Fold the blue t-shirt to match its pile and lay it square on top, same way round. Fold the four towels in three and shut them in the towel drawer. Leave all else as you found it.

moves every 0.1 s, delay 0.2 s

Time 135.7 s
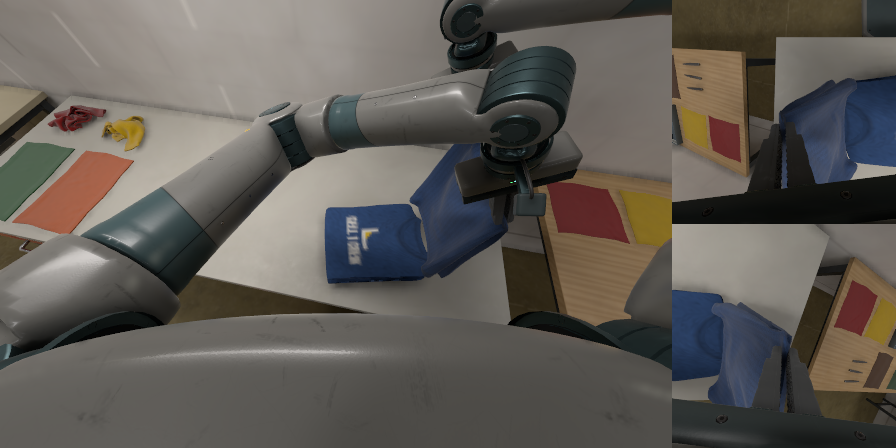C562 R579597358547588501588453502008e621516321 L579597304547588501412547497006e478576332 E500562

hold
hold
hold
hold
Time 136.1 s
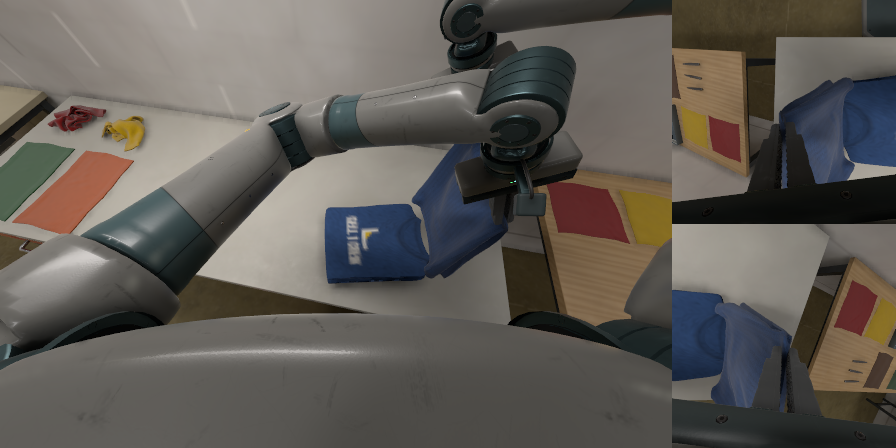C562 R579597358547588501588453502008e621516321 L579597305547588501412547497006e478576332 E500562

hold
hold
hold
hold
hold
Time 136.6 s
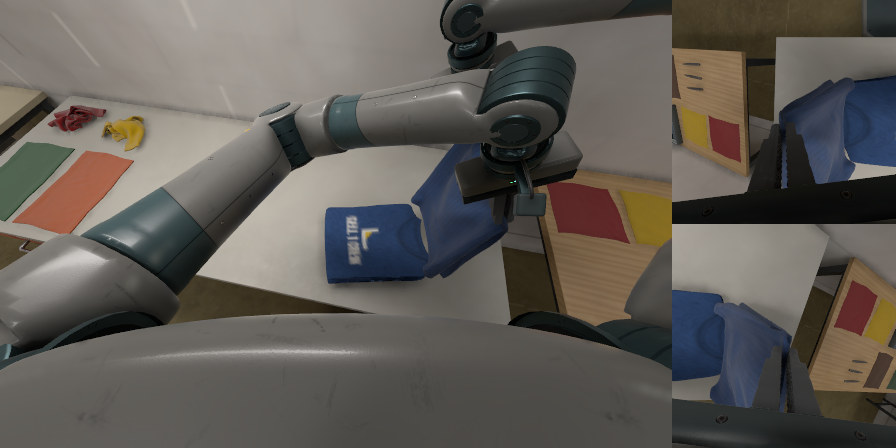C562 R579597358547588501588453502008e621516321 L579597304547588501412547497006e478576332 E500562

R499499499 L499500499
R500500500 L500500500
R501502501 L502502501
R503503502500500499500 L504503502
R504505503 L506505502500500499500
R505507504500499499500 L507507503500499498500
R506509506500499498500 L509509505
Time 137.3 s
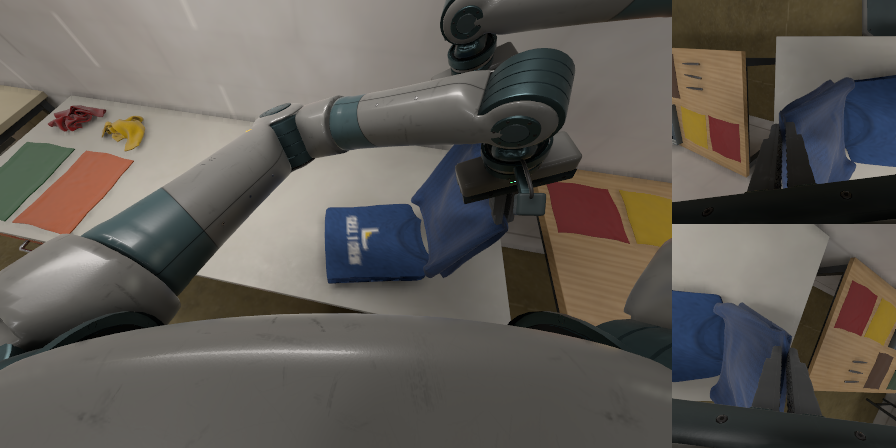C562 R580598359547588501588453502008e621517321 L580598305547588501412547497006e478576332 E500562

R507511507 L510511506501499498500
R507515508500499497500 L511515507501499498500
R506519508500499497500 L510518507501499497500
R504523506500498497500 L507523505
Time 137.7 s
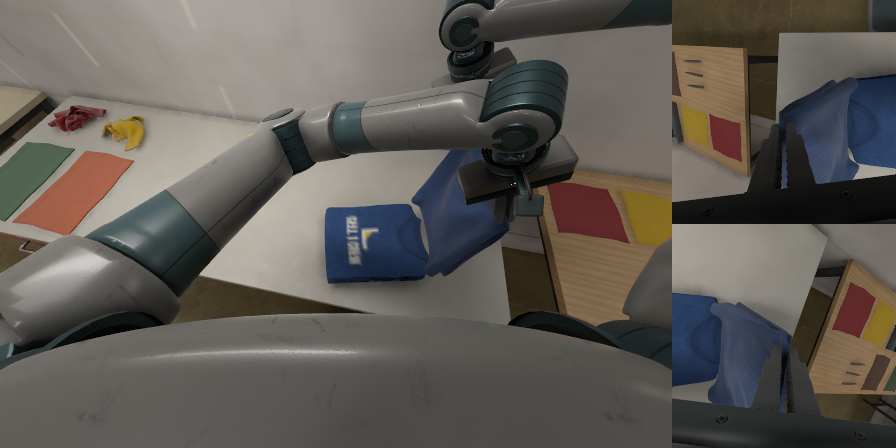C562 R582601361548588502588452503008e621519322 L583601307549587501413549496006e478578331 E500562

R500526504 L502526503
R494529501 L495529500
R488529499 L489529499
R482527499501500501500e485514513 L481527498500500500500
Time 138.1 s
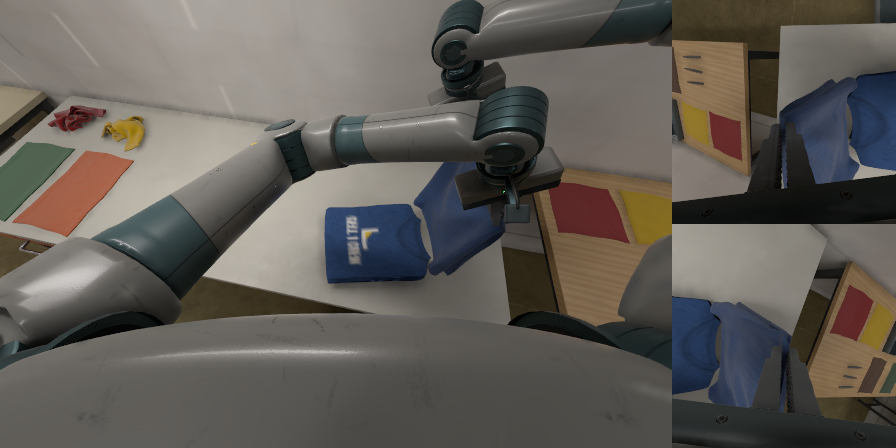C562 R584609364551586502586449504008e620523324 L586609309550586502414550496006e477584329 E500562

R476523498500500502500 L475523498500500501500
R470517498 L470518497500500502500
R466512498500500502500 L467513497
R465509498 L466509498500500502500
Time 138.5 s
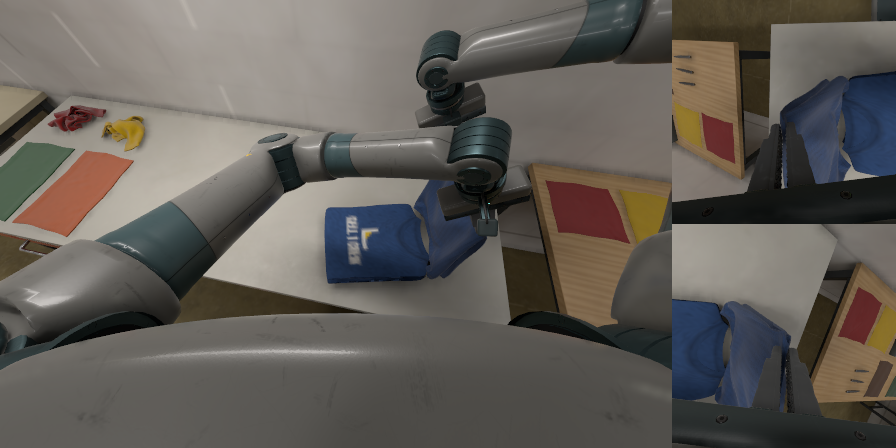C562 R579619364550586502586450504008e616528328 L582618309550586502414550496006e471590329 E500562

R465508498500500502500 L465508498e470505505
R465508497500499502500 L465508498
R465508498 L465509498500500501500
R465510498 L466510497
